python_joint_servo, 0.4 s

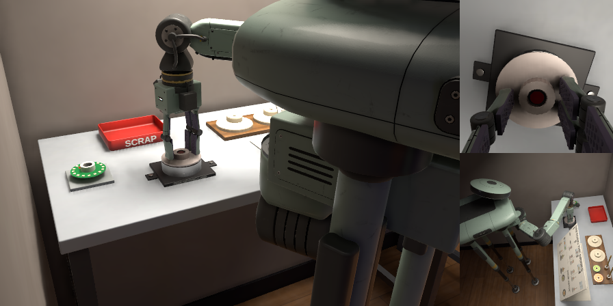R joints 80 112 -73 115 -63 95 50, 612 -117 59, 0 0 -100, -18 -98 0, 46. Torso joints 557. Base. Camera -19 444 446, 59 -68 -43, -75 -66 1
arm.servo_j([1.398, 1.947, -1.275, 2.012, -1.106, 1.657, 0.875])
arm.gripper.move(0.046)
torso.move(0.557)
base.move(0.000, 0.000, 0.000)

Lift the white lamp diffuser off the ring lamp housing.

arm.servo_j([1.396, 1.941, -1.272, 2.013, -1.111, 1.664, 1.758])
